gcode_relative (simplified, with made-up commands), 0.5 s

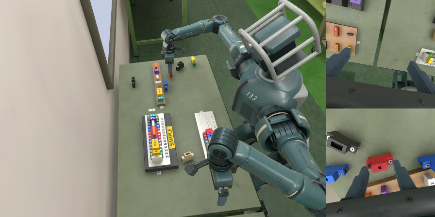R 394 -450 57, 0 0 -100, 12 99 0, 47. L 337 401 279, 0 -1 -100, -1 -100 1, 110. Base. Camera 481 772 1028, -1 -68 -73, -99 9 -7

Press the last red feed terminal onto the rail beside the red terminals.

T1 G91 G1 X0.2 Y0.1 Z-5.4 A0.0 B0.0 C0.0 S18.9
